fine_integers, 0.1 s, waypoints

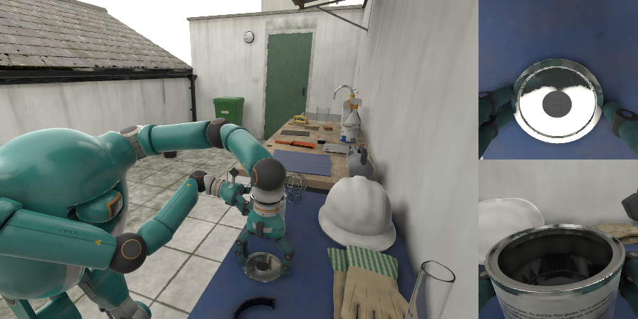R 565 220 86, 99 -3 -13, -3 -100 -1, 99, tips 0 -60 145, 12 56 147, -12 56 147. L 601 60 16, -1 2 -100, 99 -13 -1, 93, tips 0 55 145, 12 -54 147, -12 -54 147. Camera 720 -424 457, -33 88 -33, 93 36 1
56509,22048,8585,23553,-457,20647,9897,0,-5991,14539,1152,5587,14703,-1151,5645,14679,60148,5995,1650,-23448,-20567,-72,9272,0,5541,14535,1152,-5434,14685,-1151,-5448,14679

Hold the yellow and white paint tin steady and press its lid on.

56499,21930,8616,23603,-351,20684,8478,0,-4214,14626,1152,4343,14745,-1152,4406,14739,60161,5994,1705,-23348,-20703,-77,9218,0,5386,14585,1151,-5285,14689,-1151,-5242,14686
